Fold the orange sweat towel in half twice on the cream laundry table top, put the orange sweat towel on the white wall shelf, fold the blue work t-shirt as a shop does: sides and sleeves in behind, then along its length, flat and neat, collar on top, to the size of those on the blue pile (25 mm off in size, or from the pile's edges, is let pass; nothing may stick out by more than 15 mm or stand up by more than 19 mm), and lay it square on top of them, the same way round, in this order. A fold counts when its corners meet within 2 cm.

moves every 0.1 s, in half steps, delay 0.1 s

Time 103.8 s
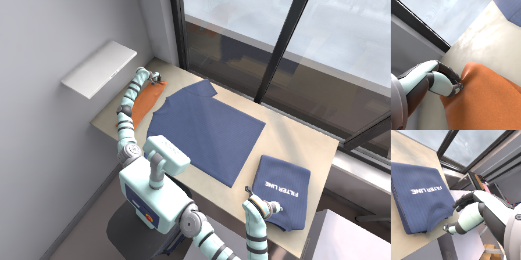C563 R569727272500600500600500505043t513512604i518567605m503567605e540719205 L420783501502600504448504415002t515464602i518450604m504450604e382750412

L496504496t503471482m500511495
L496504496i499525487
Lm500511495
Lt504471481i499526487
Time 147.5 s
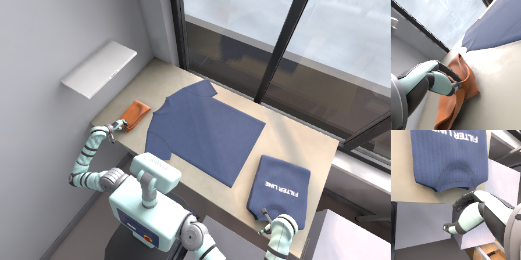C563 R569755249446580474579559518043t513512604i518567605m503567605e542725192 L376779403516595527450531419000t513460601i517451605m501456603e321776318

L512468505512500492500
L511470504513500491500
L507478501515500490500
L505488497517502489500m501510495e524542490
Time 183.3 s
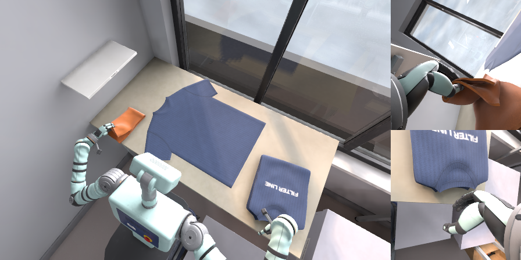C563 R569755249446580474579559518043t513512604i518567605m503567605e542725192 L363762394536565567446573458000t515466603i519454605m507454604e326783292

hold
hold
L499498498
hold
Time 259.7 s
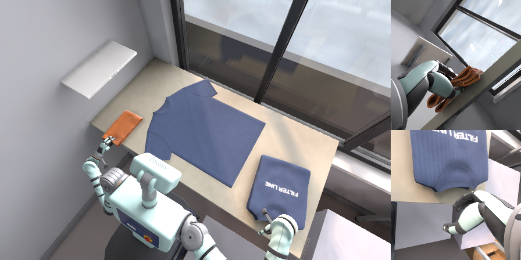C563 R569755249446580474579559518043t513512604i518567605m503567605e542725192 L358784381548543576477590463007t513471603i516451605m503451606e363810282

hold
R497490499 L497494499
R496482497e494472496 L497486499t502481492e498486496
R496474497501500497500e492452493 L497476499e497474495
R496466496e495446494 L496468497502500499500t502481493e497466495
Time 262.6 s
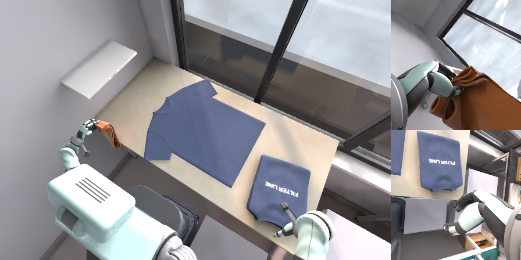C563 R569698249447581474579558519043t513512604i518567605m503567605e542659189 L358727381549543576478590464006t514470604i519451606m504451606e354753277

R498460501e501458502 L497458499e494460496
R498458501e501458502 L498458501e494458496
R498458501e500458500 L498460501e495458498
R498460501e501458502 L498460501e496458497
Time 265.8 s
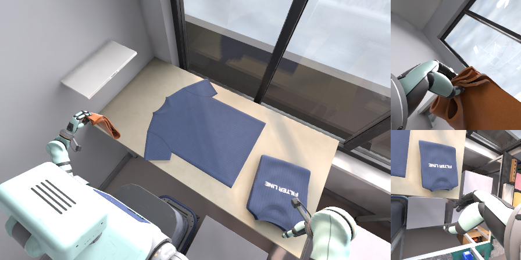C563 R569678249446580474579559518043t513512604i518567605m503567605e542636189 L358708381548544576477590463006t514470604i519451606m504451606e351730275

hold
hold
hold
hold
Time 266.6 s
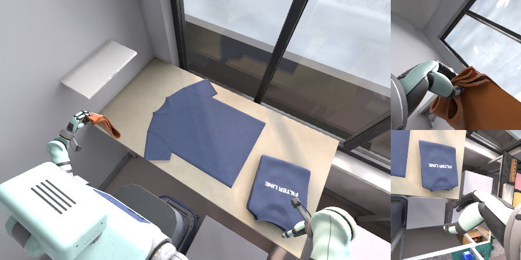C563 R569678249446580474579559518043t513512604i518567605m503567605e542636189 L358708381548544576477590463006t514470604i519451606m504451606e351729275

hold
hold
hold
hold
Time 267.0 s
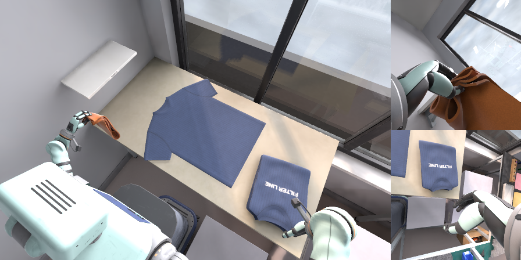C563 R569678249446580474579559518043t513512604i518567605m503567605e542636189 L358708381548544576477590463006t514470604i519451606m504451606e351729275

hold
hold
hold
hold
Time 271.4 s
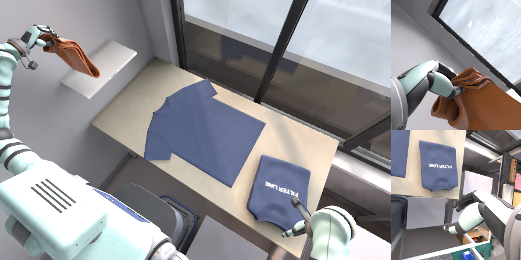C563 R569678249446580474579559518043t513512604i518567605m503567605e542636189 L355627424529571564471570435006t514471604i519452605m504452606e312656327

L520500555
L522500554502500499500
L520500553e528456524
L515500553e534498546
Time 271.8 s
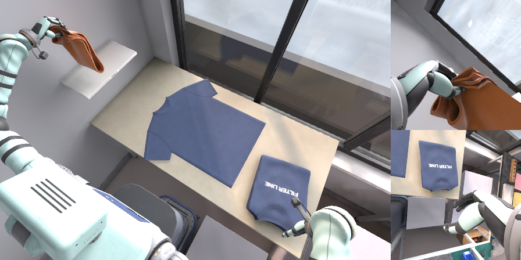C563 R569678249446580474579559518043t513512604i518567605m503567605e542636189 L360627438529571564471571435006t514471604i519452605m504452606e318642333

L517500552
L525504550
L527506549
L528504547
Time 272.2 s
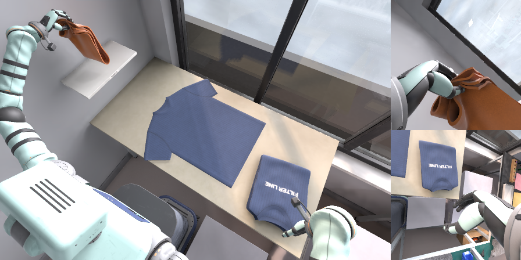C563 R569679249446580473579559518043t513512604i518567605m503567605e542636189 L363628448529571564471571435006t514471604i519452605m504452606e325647342

L528504542
L527506540
L526506539
L528506538
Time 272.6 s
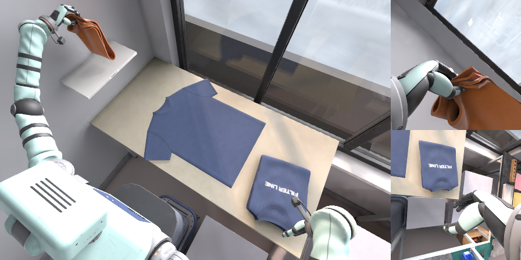C563 R569678249446580474579559518043t513512604i518567605m503567605e542636189 L369630459529571564471571435006t514471604i519452605m504452606e339650354

L524504530
L514502515
hold
hold
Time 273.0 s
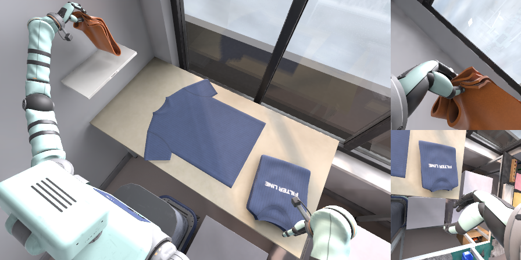C563 R569679249446580474579559518043t513512604i518567605m503567605e542636189 L372631464529571564471571435006t514471604i519452605m504452606e345649357

hold
hold
hold
L503496496
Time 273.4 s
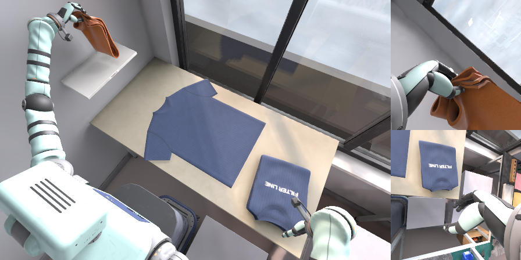C563 R569678249446580474579559518043t513512604i518567605m503567605e542636189 L372631464529570565471571436006t514471604i519452605m504452606e345650357

hold
hold
hold
hold
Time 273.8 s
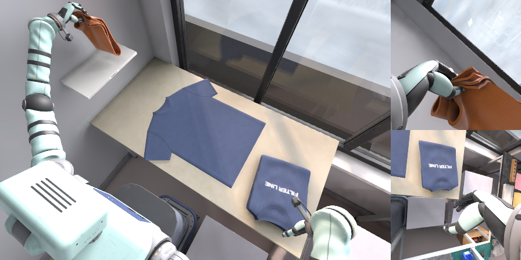C563 R569679249446580474579559518043t513512604i518567605m503567605e542636189 L372631464529571565471571436006t514471604i519452605m504452606e345650357

hold
hold
hold
hold
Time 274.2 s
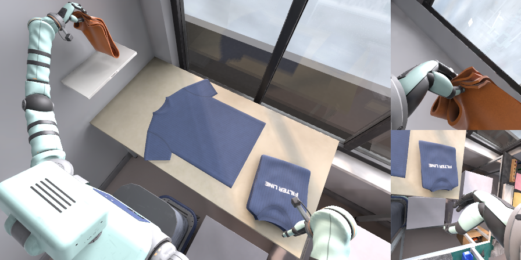C563 R569678249446580474579559518043t513512604i518567605m503567605e542636189 L372631464529571565471571436006t514471604i519452605m504452606e345650357

hold
hold
hold
hold
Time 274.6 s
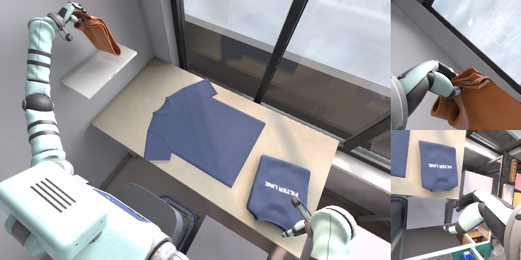C563 R569678249446580474579559518043t513512604i518567605m503567605e542636189 L372631464529570565471571436006t514471604i519452605m504452606e345650357

hold
hold
hold
hold
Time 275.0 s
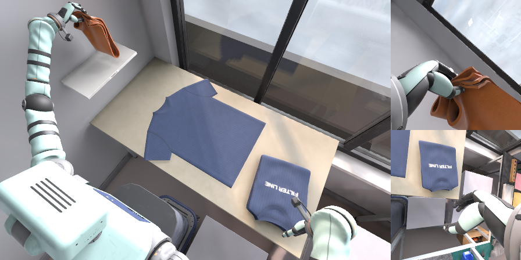C563 R569678249446580474579559518043t513512604i518567605m503567605e542636189 L372631464529571565471571436006t514471604i519452605m504452606e345650357

hold
hold
hold
hold
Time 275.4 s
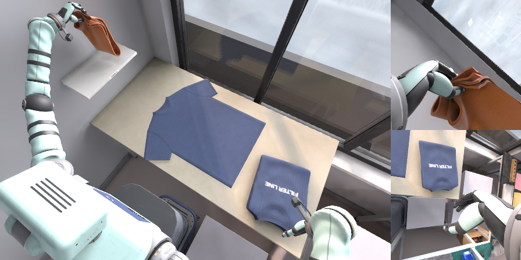C563 R569678249446580474579559518043t513512604i518567605m503567605e542636189 L372631464529570565471571436006t514471604i519452605m504452606e345650357

hold
hold
hold
hold
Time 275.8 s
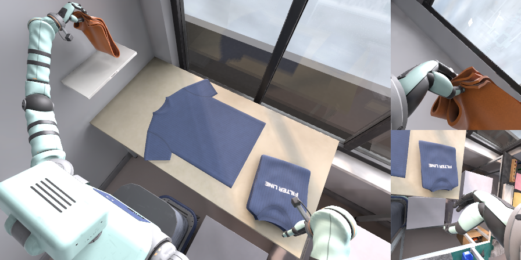C563 R569678249446580474579559518043t513512604i518567605m503567605e542636189 L372631464529570565471571436006t514471604i519452605m504452606e345650357

hold
hold
hold
hold
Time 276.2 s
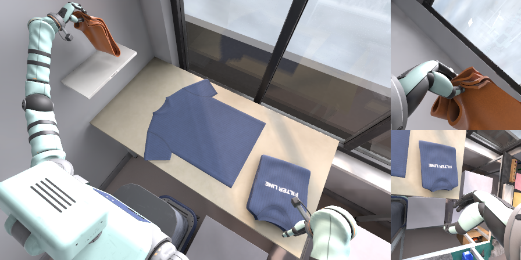C563 R569678249446580474579559518043t513512604i518567605m503567605e542636189 L372631464529571565471571436006t514471604i519452605m504452606e345650357

hold
L496510497
L493522499
L492526497502502499500
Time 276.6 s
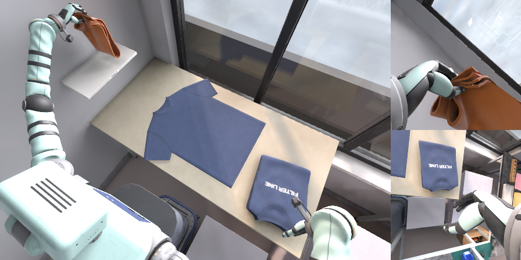C563 R569679249446580474579559518043t513512604i518567605m503567605e542636189 L372633464529571565471571436006t514471604i519452605m504452606e344650357

L491528496
L490528494502502499500
L493528490504502498500
L494528487504502498500
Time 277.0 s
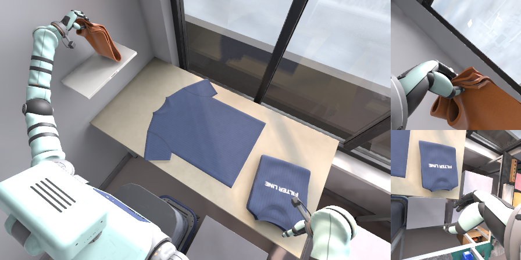C563 R569678249446580474579559518043t513512604i518567605m503567605e542636189 L370640463530569565471572437006t514471604i519452605m504452606e341655355

L492530484502502499500
L488530479504502498500
L486530476504502498500
L485528474504502498500
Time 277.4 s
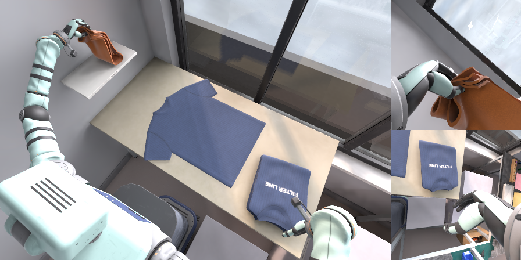C563 R569678249446580474579559518043t513512604i518567605m503567605e542636189 L368647460532567567471574439006t514471604i519452605m504452606e335660351

L485528474504502498500
L484530472504504498500
L483530470e469514473
L484530472504502498500
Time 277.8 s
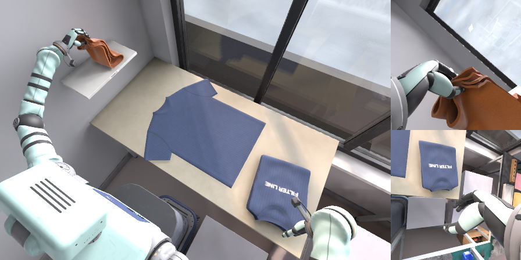C563 R569679249446580474579559518043t513512604i518567605m503567605e542636189 L364655454534565568471576442006t514471604i519452605m504452606e326666344

L484530472
L484530472504502498500
L486530471
L484530472504502498500
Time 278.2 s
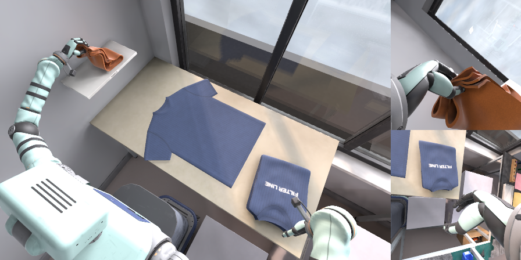C563 R569678249446580474579559518043t513512604i518567605m503567605e542636189 L362661449535563569471578444006t514471604i519452605m504452606e322670339

L484530472
L486530471504502498500
L486528471
L484526472503500496500
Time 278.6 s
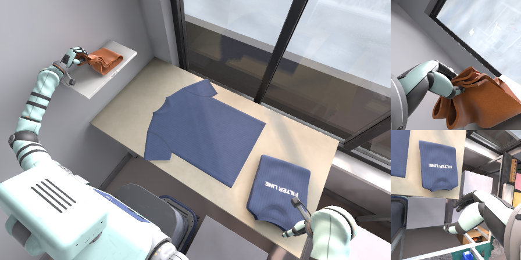C563 R569678249446580474579559518043t513512604i518567605m503567605e542636189 L358669443537561570471579446006t514471604i519452605m504452606e319677332

L483526470503500496500
L485526470504502498500
L484526472
L485526474504502498500
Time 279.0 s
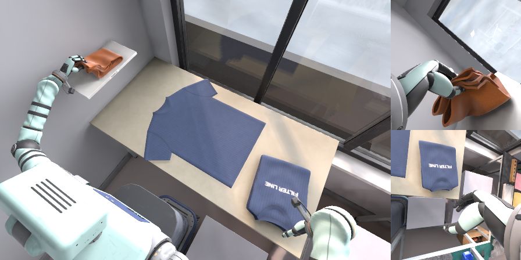C563 R569678249446580474579559518043t513512604i518567605m503567605e542636189 L354676436538559571472581448006t514471604i519452605m504452606e317687325

L487524473
L485524474504502498500
L485522474504502498500
L488522475504500498500
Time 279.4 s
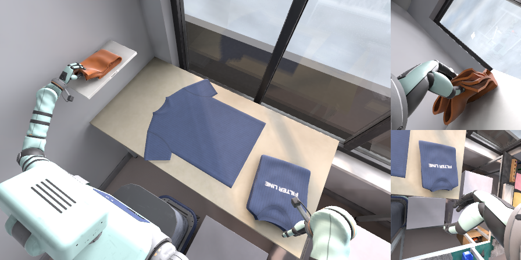C563 R569678249446580474579559518043t513512604i518567605m503567605e542636189 L351681431539557572473582450006t514471604i519452606m504452606e318693320

L488520475504500498500
L486518476504502498500
L487518478504502498500
L489516479
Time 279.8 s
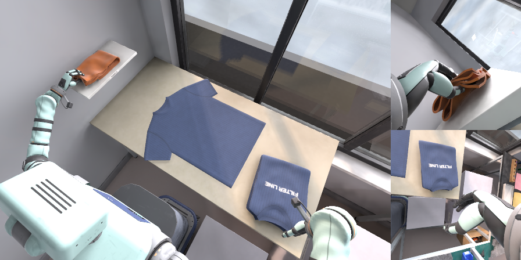C563 R569678249446580474579559518043t513512604i518567605m503567605e542636189 L348686426541554573473584453006t514471604i519452606m504452606e320701315

L490514480502500499500
L494508487
L497500495
hold
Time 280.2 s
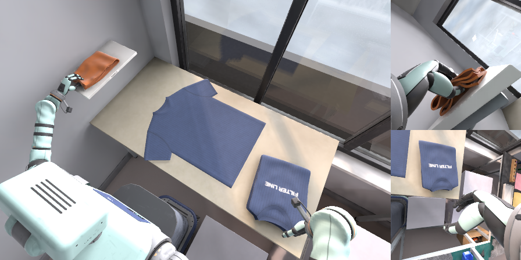C563 R569678249446580474579559518043t513512604i518567605m503567605e542636189 L347689422541553574474585454006t514471604i519452606m504452606e321705311

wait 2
L500498500502500499500
L500496500t501481493i498514494m499508496
L500494500503500496500t500489497i499507497m499504498
L500494500504500496500t499500500i499498499m500497499
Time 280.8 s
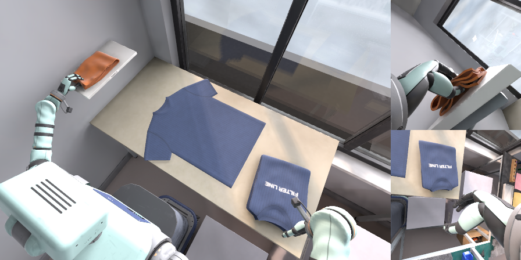C563 R569678249446580474579559518043t513512604i518567605m503567605e542636189 L347688423541553574474585454006t514471604i518452606m504452606e321705311

L501494502505500497500t499504500i500495499m500495499
L501494502505500497500t499505500i499496499m500496499
L500494500505500497500t499506500i500495500m500495499
L500494500504500498500t500506500i500495500m500495500
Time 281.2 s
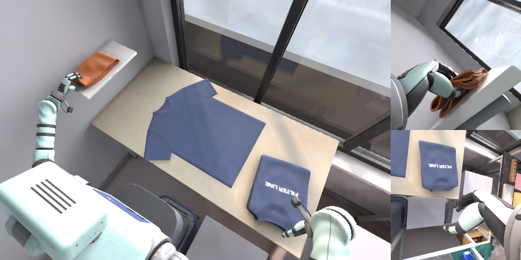C563 R569678249446580474579559518043t513512604i518567605m503567605e542636189 L347688423542549576476587457015t513474604i518447605m503447605e324707312

L500494500504500498500t500505500i500496500m500496500
L500492500505500497500t500505500i500496500m500496500
L501492502505500497500i500497500m500497500
L501494502505500497500t500504500i500495500m500495500
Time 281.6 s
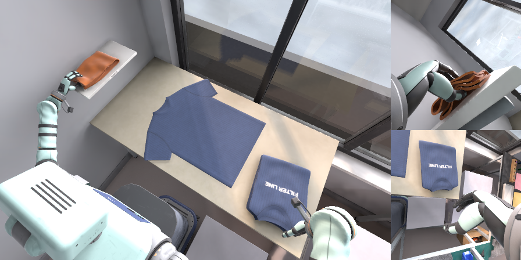C563 R569678249446580474579559518043t513512604i518567605m503567605e542636189 L347687423543546578478589460027t512481604i518441605m503441605e326709313

L500494500505500497500
L500494500503500496500t500504500i500495500m500495500
L500494500503500496500t500504500
L500494500505500497500t500505500i500496500m500496500
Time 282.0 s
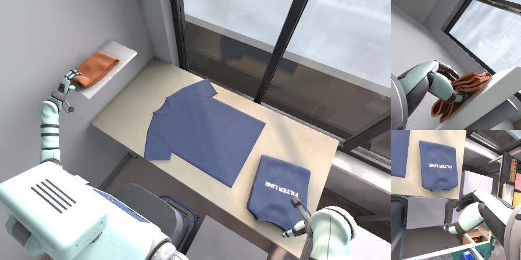C563 R569678249446580474579559518043t513512604i518567605m503567605e542636189 L347686424544542579480591463038t512486604i518435605m503435605e329711314

L500492500505500497500i500497500m500497500
L500494500504500498500
hold
L489496483
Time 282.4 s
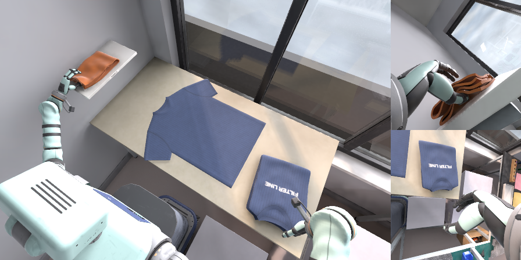C563 R569678249446580474579559518043t513512604i518567605m503567605e542636189 L348685424545539580481592466045t512489604i518432605m503432605e330712314

L473496455e479502459
L457498432e473502437
L448496419e478504428
L450496418e482506428
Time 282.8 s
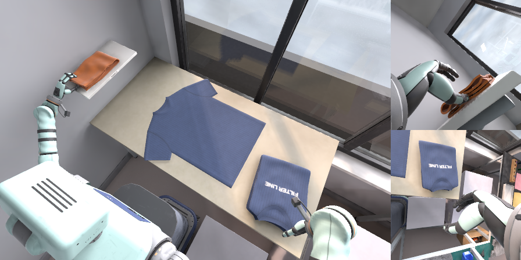C563 R569679249446580474579559518043t513512604i518567605m503567605e542636189 L342685415545539580481592466045t512490604i518432605m503432605e327713306

L460498424e488506432
L474498444e496504451
L489498474e498502479
Le500500496
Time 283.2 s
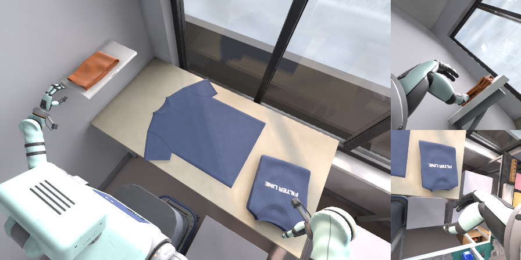C563 R569678249446580474579559518043t513512604i518567605m503567605e542636189 L333684399545539581481592466045t512490604i518432605m503432605e324714292

hold
hold
hold
hold
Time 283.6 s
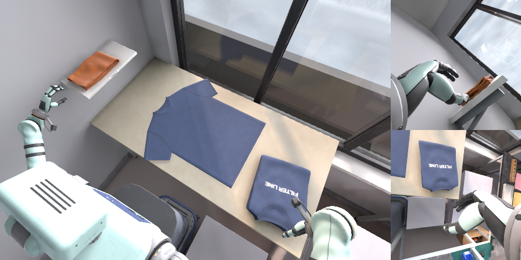C563 R569678249446580474579559518043t513512604i518567605m503567605e542636189 L333685399545539580481592466045t512490604i518432605m503432605e324714291

L498498501
L499498503
hold
hold
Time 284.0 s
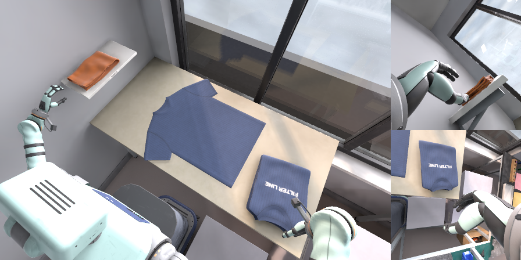C563 R569678249446580474579559518043t513512604i518567605m503567605e542636189 L333685399545539580481592466045t512490604i518432605m503432605e324714292

hold
hold
R500504500e502514499 L500504500e506512504
R500514500e504528500 L500514500e515530508
R500526500e503540501 L500526500e516544510
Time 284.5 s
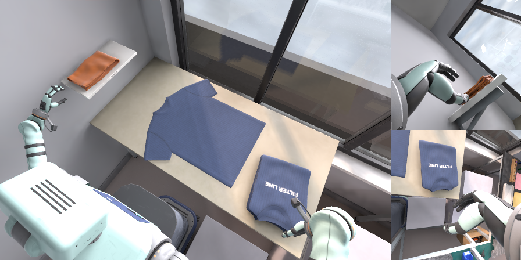C563 R569680249446580474579559518043t513512604i518567605m503567605e542637189 L333686399545539580481592466045t512490604i518432605m503432605e325715292

R501538502e503550501 L501536502e513550509
R501546502e505556502 L501544502e516554510
R501548502e504554500 L501550502e520554508
R500544500e503548501 L500544500e514548506
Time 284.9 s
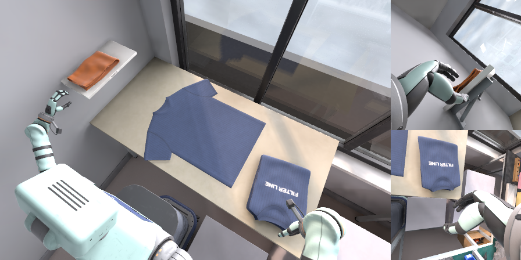C563 R569691249446580474579559518043t513512604i518567605m503567605e543650189 L333697399545539580481592466045t512490604i518432605m503432605e330728295

R500536500e503546501 L500534500e504542504
R500534500e504548503 L500534500e504542503
R498536501498500501500e504548503 L500538500e506544504
R500538500e504548503 L500540500e507544505
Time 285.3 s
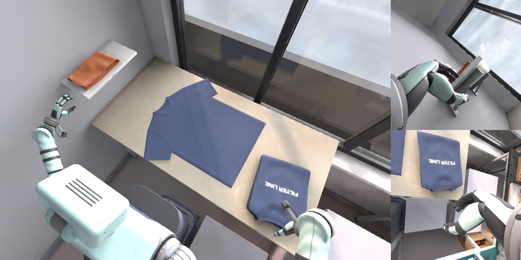C563 R569699249446580474579559518043t513512604i518567605m503567605e544658190 L333705399545539580481592466045t512490604i518432605m503432605e331736295

R500538500e503548501 L500538500e507544505
R500536500e502546499 L500534500e504542504
R500536500e501546502 L500536500e504542504
R499538498e503548501 L498540501e506544504
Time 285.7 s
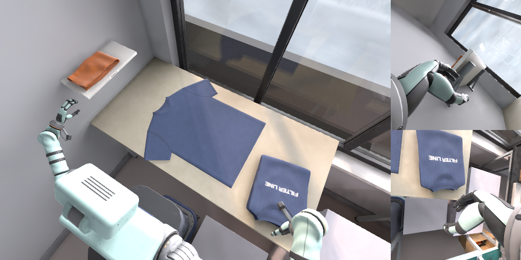C563 R569709249446580473579559517043t513512604i518567605m503567605e544672190 L334715399545539580481592466045t512490604i518432605m503432605e333748296

R499538498e500548500 L497538499e506544504
R498536501e501546502 L499536498e504544504
R500538500e501546502 L500540500e507546505
R499538498e500546500 L499538498e507546505
